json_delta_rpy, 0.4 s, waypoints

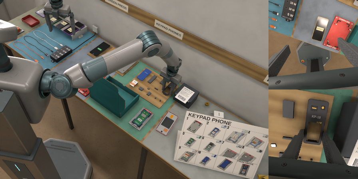R 460 -740 28, 0 0 -100, -48 -88 0, 48. L 518 -66 348, 0 0 -100, 0 -100 0, 128. Base. Camera -593 -632 1279, 63 7 -77, 16 -99 5

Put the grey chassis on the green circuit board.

{"right": {"position": {"x": -9.5, "y": 5.9, "z": 8.4}, "grip": 0.36}, "left": {"position": {"x": 0.1, "y": -0.1, "z": -0.1}, "rotation": {"roll": -0.1, "pitch": -0.1, "yaw": 0.0}}}
